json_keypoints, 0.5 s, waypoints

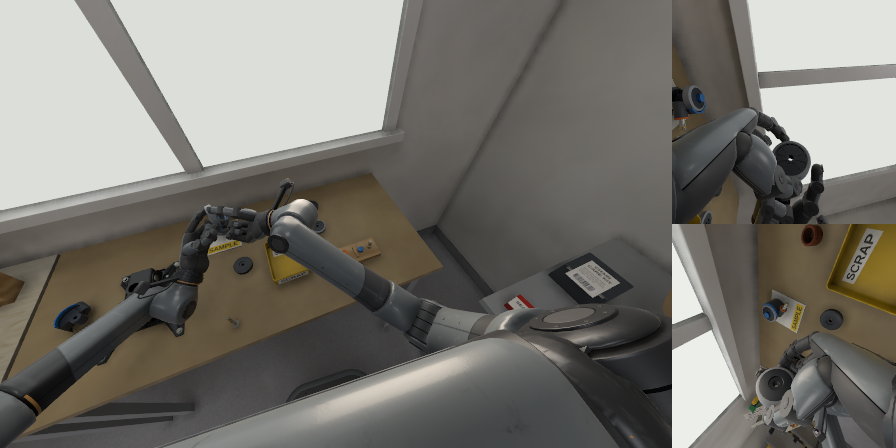R 547 167 235, 27 93 24, 27 16 -95, 46, tips 17 3 124, 27 88 125, 6 45 66, -13 42 58. L 551 184 232, 25 -78 58, -97 -23 11, 35, tips 16 -11 124, 27 -81 125, 6 -45 64, -13 -42 57. Base. Camera 123 -20 663, 60 -17 -78, -27 -96 0
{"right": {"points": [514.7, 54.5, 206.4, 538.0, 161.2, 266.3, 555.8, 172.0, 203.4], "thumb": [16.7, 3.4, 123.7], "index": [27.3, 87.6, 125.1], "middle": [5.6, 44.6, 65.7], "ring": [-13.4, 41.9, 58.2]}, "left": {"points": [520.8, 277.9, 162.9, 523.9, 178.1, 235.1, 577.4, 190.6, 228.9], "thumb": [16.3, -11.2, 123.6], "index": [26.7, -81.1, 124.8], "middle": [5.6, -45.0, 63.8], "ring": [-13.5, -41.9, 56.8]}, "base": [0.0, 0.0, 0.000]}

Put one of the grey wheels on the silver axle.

{"right": {"points": [525.7, 29.7, 209.4, 544.3, 138.5, 268.5, 565.6, 148.1, 201.0], "thumb": [17.0, -0.9, 123.7], "index": [27.8, 92.0, 125.0], "middle": [5.6, 43.8, 74.2], "ring": [-13.1, 39.9, 66.8]}, "left": {"points": [513.1, 302.0, 168.1, 523.1, 199.6, 233.1, 562.4, 208.7, 228.7], "thumb": [18.6, -24.4, 122.5], "index": [25.7, -68.4, 123.0], "middle": [5.6, -45.0, 63.9], "ring": [-13.2, -41.1, 57.2]}}
